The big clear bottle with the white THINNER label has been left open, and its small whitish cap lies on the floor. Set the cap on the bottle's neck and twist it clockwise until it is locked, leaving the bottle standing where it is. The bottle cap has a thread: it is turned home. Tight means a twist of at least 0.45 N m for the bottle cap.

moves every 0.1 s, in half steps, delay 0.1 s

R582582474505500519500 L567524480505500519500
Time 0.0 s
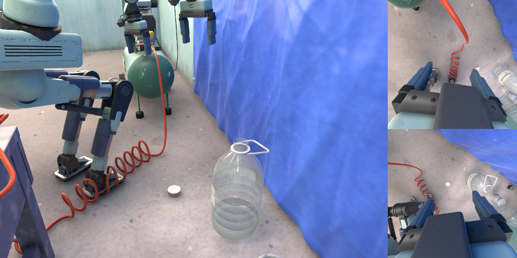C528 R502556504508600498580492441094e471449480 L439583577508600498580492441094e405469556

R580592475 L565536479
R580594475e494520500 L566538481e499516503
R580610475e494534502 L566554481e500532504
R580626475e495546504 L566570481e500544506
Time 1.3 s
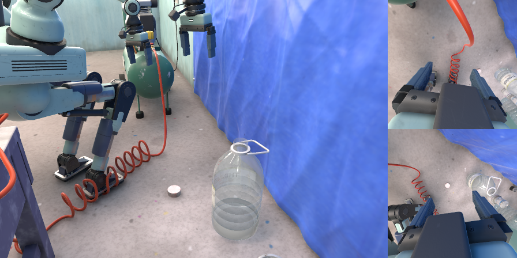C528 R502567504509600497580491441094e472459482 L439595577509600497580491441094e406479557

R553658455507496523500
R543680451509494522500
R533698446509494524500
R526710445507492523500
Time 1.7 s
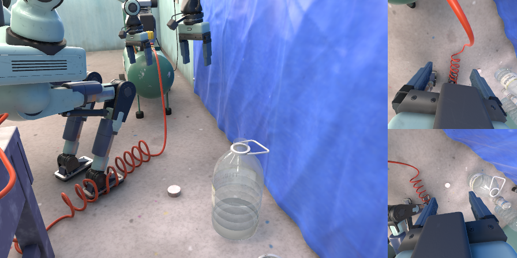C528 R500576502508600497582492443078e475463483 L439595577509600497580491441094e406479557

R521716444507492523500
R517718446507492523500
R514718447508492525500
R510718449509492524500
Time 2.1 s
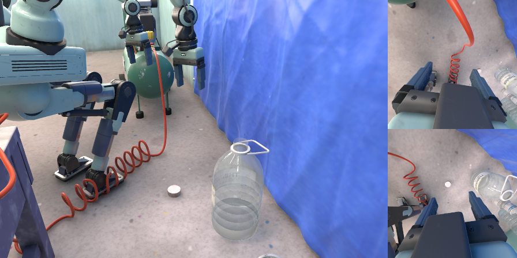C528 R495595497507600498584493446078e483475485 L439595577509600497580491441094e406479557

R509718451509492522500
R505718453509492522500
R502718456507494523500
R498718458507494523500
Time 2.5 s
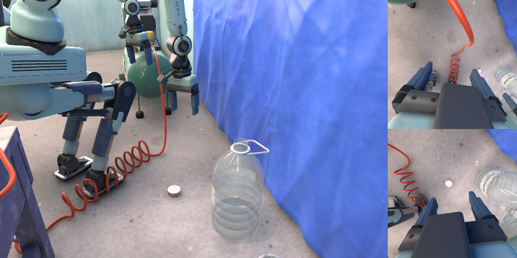C528 R489616492505600499586495450078e490493485 L439595577509600497580491441094e406479557

R497718460507494523500
R494716464507492523500
R493716466508492525500
R490716469507492523500
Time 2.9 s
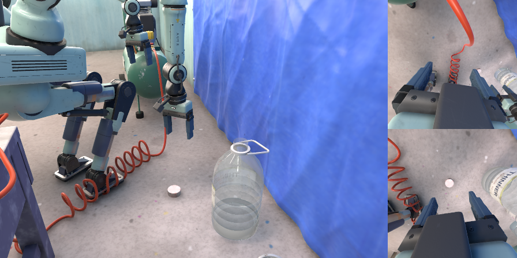C528 R484638488504600499588496453078e492514485 L439595577509600497580491441094e406479557

R489718472507492523500
R489718477507492523500
R489710483507492523500
R490698487507492523500
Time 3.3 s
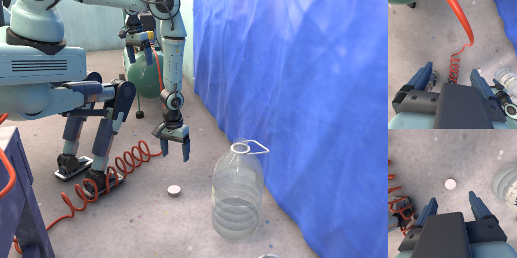C528 R480659484502600499590498457078e490535482 L439595577509600497580491441094e406479557

R493676492509494522500
R495654493507496523500
R497624497
R497600499506498521500
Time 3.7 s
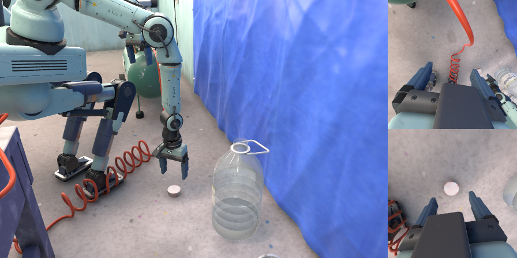C528 R479677483500600500592500460078e483552479 L439595577509600497580491441094e406479557

hold
hold
hold
hold
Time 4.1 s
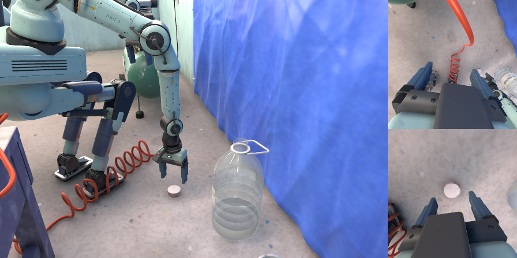C528 R478680483500600500592500461078e481556478 L439595577509600497580491441094e406479557

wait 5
R497584499506500521487
R495598498
R492616497
R491630499
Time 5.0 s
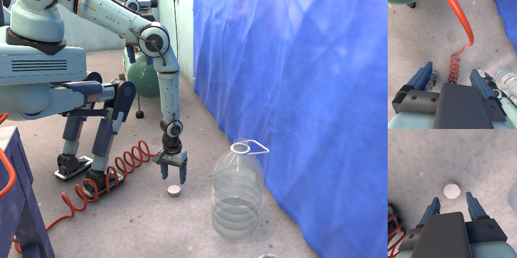C528 R478682483500600500592500461065e481557478 L439595577509600497580491441094e406479557

R490638502
R488640503
R488630503
R487618501
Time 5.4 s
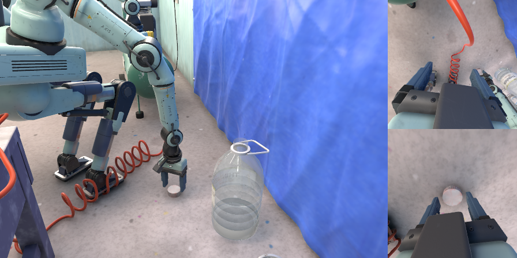C528 R478692483500600500592500461065e473567476 L439595577509600497580491441094e406479557

R488600503
hold
hold
hold
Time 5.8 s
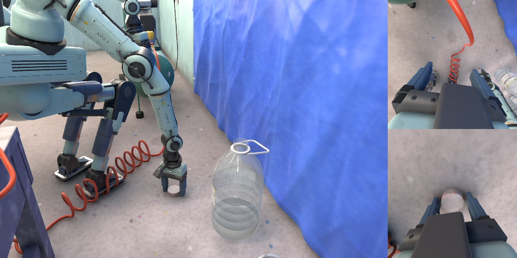C528 R478697483500600500592500461065e467574474 L439595577509600497580491441094e406479557

R490572502
hold
hold
R488570503
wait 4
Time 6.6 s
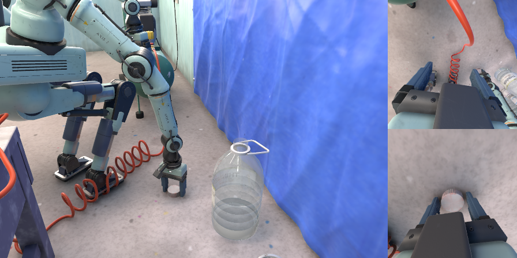C528 R478697483500600500592500461065e466574474 L439595577509600497580491441094e406479557

R488572503506500521460
R488572503506500521460
R488572503506500521460
R488572503506500521490
R488572503506500521490
R488572503506500521490
hold
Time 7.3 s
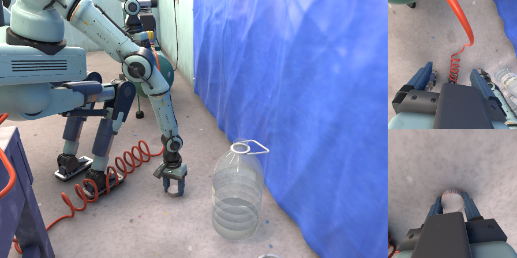C528 R478697483500600500592500462050e466574474 L439595577509600497580491441094e406479557

hold
hold
hold
R488570503
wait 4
R492550501506498521500
R496526500506496521500
R505492496508494520500
R511468489508494520500
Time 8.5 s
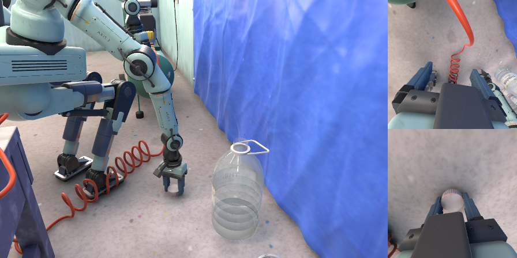C528 R478694483500600500593500462050e469571475 L439595577509600497580491441094e406479557

R521448483508492520500
R531436475506492521500
R542432471506492521500
R551432465506492521500
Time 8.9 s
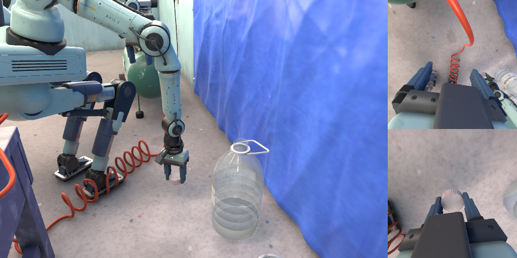C528 R480677481500600500594500466050e483553476 L439595577509600497580491441094e406479557

R559436460507492523500
R569440456507492523500
R576444453507492523500
R585448448506492521500
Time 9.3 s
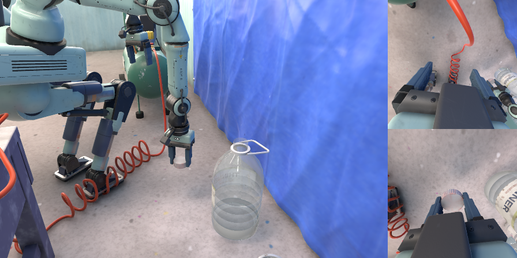C528 R486656476500600500595500470050e492532472 L439595577509600497580491441094e406479557

R591454443506490521500
R600460437506492521500
R610468431506490521500
R620478427508492520500
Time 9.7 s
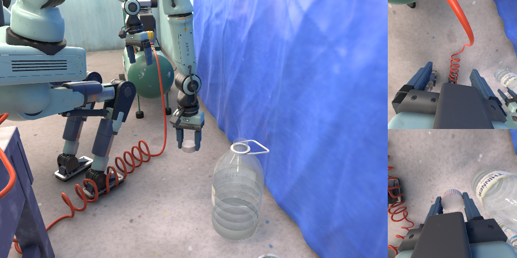C528 R495635470500600500597500474050e494513462 L439595577509600497580491441094e406479557

R630490421508492520500
R641504415508492520500
R652526406508492520500
R659548401506492521500
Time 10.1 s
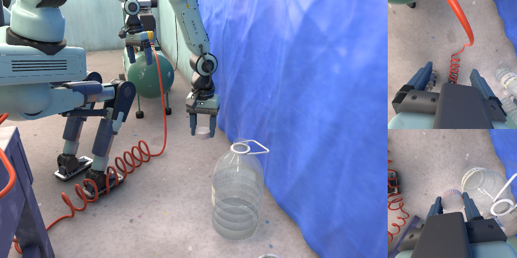C528 R507618461500600500598500479050e491502449 L439595577509600497580491441094e406479557

R661574401506492521500
R654596405506492521500
R637614416507492519500
R617624431507494519500
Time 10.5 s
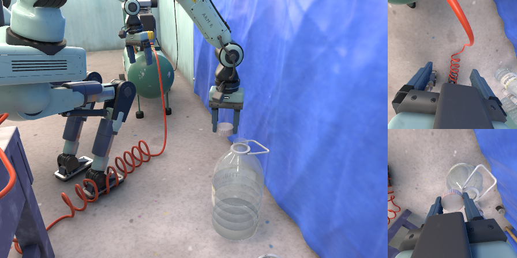C528 R523609449499600500599501483050e489506441 L439595577509600497580491441094e406479557

R592626449
hold
hold
R553624481
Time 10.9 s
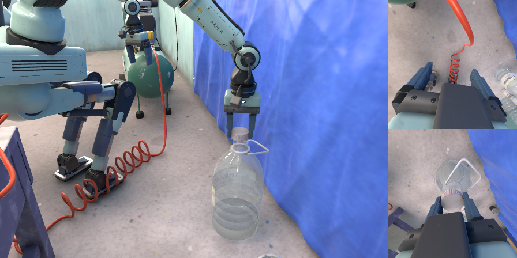C528 R532609442500600500599500486050e489515440 L439595577509600497580491441094e406479557

hold
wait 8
R549626483
R550632485
R548636485
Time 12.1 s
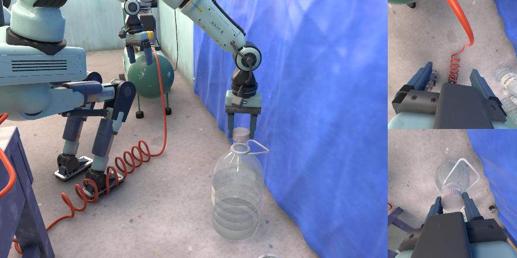C528 R532610442500600500599500486050e489515440 L439595577509600497580491441094e406479557

R548638485
R547638484
R547638484
R545638484
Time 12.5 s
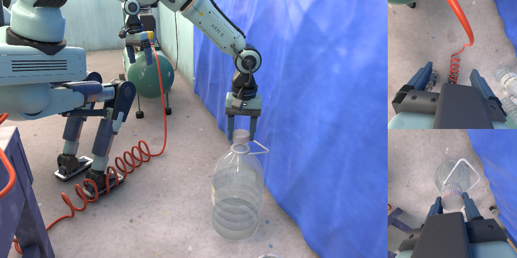C528 R532611442500600500599500486050e489517440 L439595577509600497580491441094e406479557

R545638484
R545638484
R544640485
R545622484
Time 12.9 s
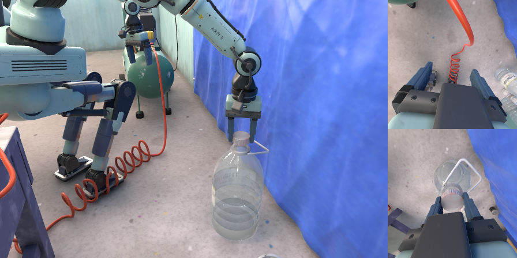C528 R533613442500600500599500486050e489519440 L439595577509600497580491441094e406479557

hold
hold
hold
hold
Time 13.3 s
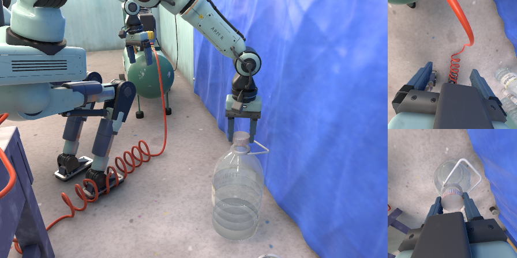C528 R532613442500600500599500486050e489518440 L439595577509600497580491441094e406479557

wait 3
R548624485
R548626485
R548628485
R545632484
R545634484
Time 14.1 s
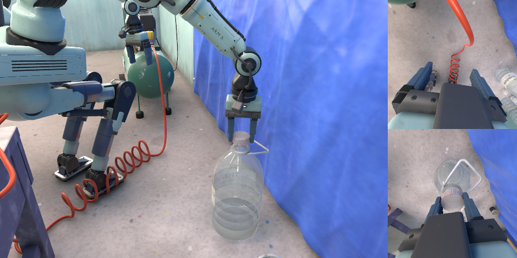C528 R533613442500600500599500486050e489519441 L439595577509600497580491441094e406479557

R545636482
R545638484
R544638485
R544636485
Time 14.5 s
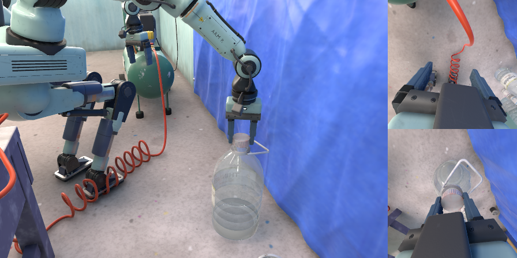C528 R533615442500600500599500486050e489520441 L439595577509600497580491441094e406479557

R544632485
hold
hold
hold
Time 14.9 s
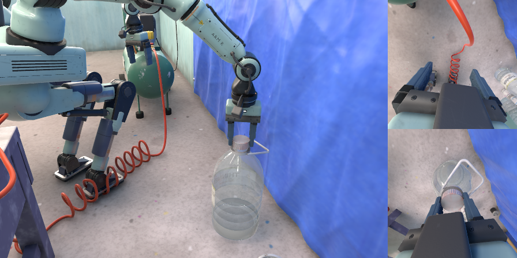C528 R533616442500600500599500486050e489522441 L439595577509600497580491441094e406479557

hold
hold
hold
hold
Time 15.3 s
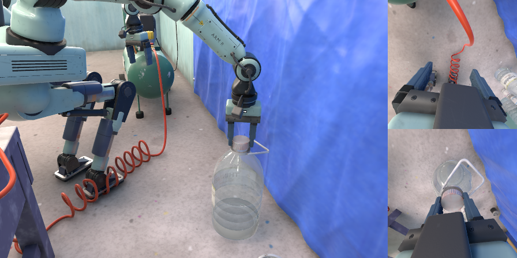C528 R533617442500600500599500486050e489522441 L439595577509600497580491441094e406479557

hold
hold
hold
R542626486
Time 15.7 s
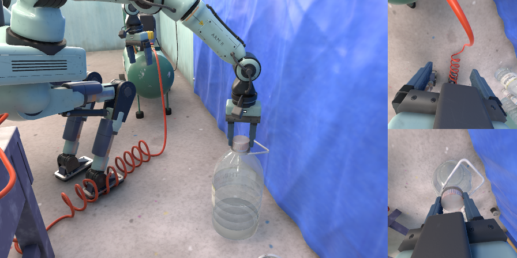C528 R533617442500600500599500486050e489522441 L439595577509600497580491441094e406479557

R540632487
R537638485506514521500
R535644486504534522500
R534648487504566522500
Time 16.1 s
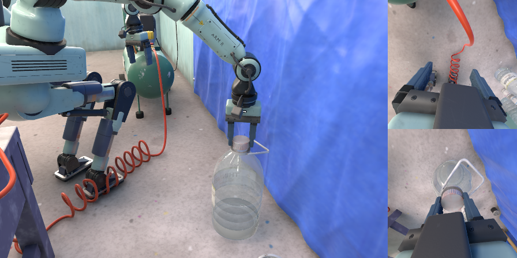C528 R533617442500600500599500483050e489522441 L439595577509600497580491441094e406479557

R532650488502596523500
R532652488502618523500
R532652488501630523500
R530652488501636523500
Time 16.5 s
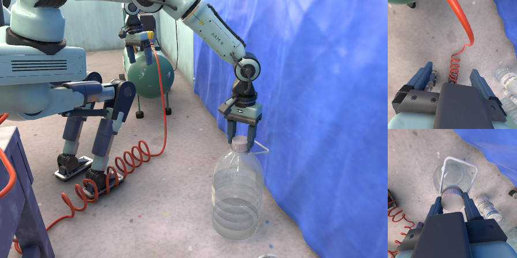C528 R533617442500600500581500441050e490522443 L439595577509600497580491441094e406479557

R530652488501638523500
R530652488501638523500
R530652488501638523500
R530654488501640523500
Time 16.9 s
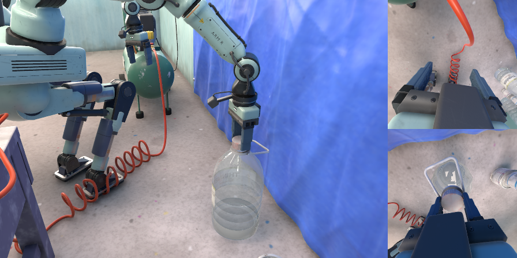C528 R533617442500600500524500403050e491521446 L439595577509600497580491441094e406479557

R530654488501640523500
R530654488501640523500
R530654488502640523500
R530654488502640523500
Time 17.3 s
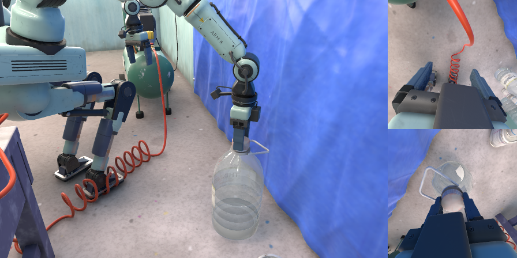C528 R533617442500600500454500411050e491521450 L439595577509600497580491441094e406479557

R530654488502640523500
R530654488502638523500
R530654488502638523500
R530654488502638523500
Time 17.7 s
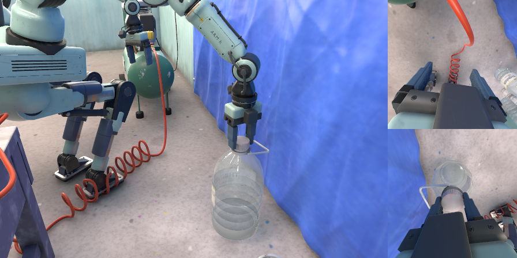C528 R533617442500600500407500463050e492521453 L439595577509600497580491441094e406479557

R530654488502640523500
R530654488502640521500
R530654488500640522500
R530656488500640522500
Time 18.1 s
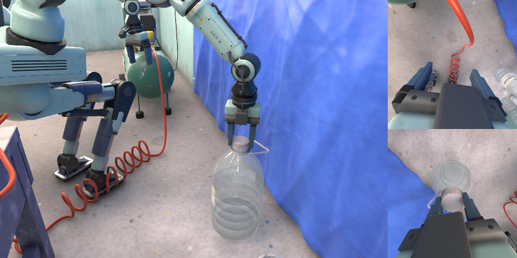C528 R533617442500600500405500532050e493522456 L439595577509600497580491441094e406479557

R530656488502640521500
R530654488502636521500
R530654488502628521500
R530654488502614523500
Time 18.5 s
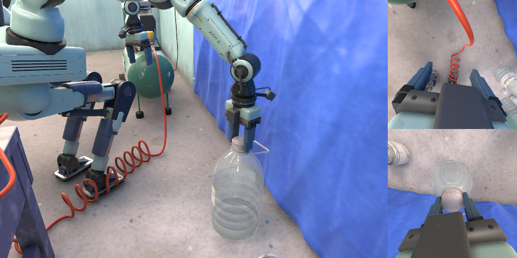C528 R533617442501600500449500586050e493522460 L439595577509600497580491441094e406479557

R530654488502598523500
R530652488502578523500
R530652488505560524500
R530652488505542524500
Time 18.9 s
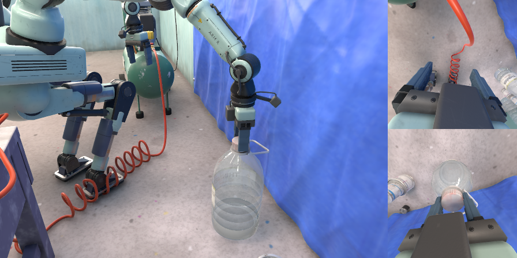C528 R533617442502600500496500600050e493523462 L439595577509600497580491441094e406479557

R530652488505530524500
R530652488507520523500
R530654488507516523500
hold
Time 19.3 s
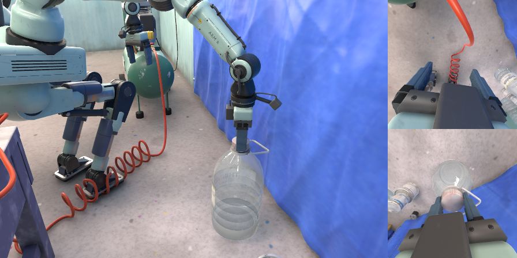C528 R533617442501600500512500599050e493523463 L439595577509600497580491441094e406479557

R530654488507508523500
R530652488507508523500
hold
R530654488507510523500
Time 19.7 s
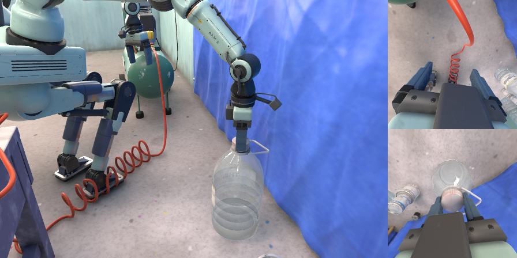C528 R533617442502600500514500599050e493523463 L439595577509600497580491441094e406479557

R530654488507512523500
hold
R530654488507510523500
R528652489507508523500
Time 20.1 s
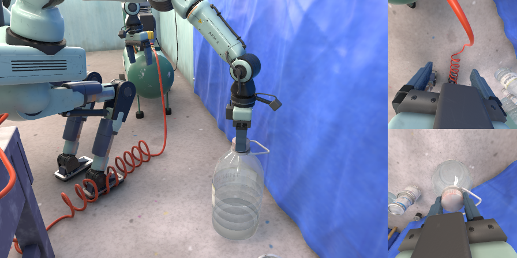C528 R533617442502600500517500598050e493524463 L439595577509600497580491441094e406479557

R544624485506500521500
hold
hold
hold
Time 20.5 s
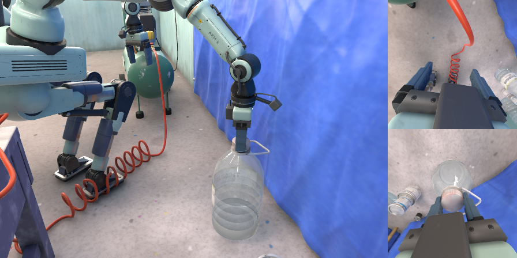C528 R533617442502600500518500598050e493523463 L439595577509600497580491441094e406479557

hold
R544624485506500521525
hold
hold
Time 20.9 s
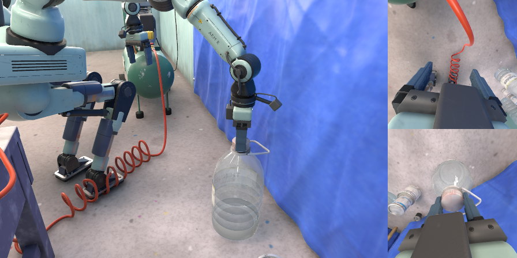C528 R533617442501600500518500598065e493523463 L439595577509600497580491441094e406479557

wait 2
R544622485
R544618485
R545602484
R545584484
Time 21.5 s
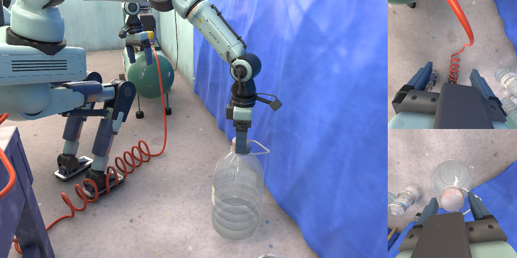C528 R533617442501600500518500598075e493524463 L439595577509600497580491441094e406479557

R549560483
R551540482
R555536481
R555542481
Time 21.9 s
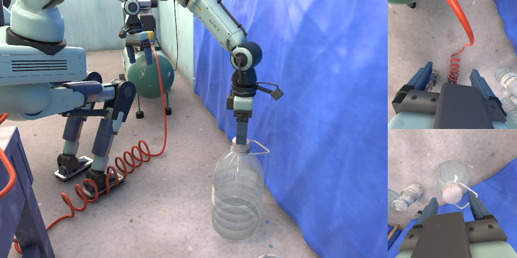C528 R533608442501600500517500598075e494517464 L439595577509600497580491441094e406479557

R557564480
hold
hold
hold
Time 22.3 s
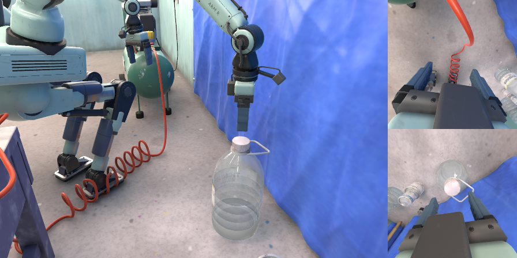C528 R533599442501600500518500598075e494508465 L439595577509600497580491441094e406479557

hold
hold
hold
hold
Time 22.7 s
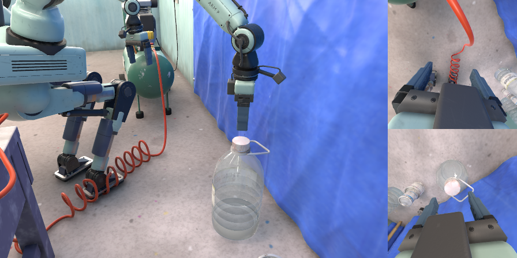C528 R533599442501600500518500598075e494508465 L439595577509600497580491441094e406479557

hold
hold
hold
hold
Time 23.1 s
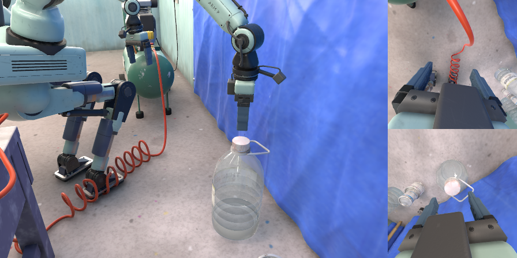C528 R533599442501600500518500598075e494508465 L439595577509600497580491441094e406479557

done
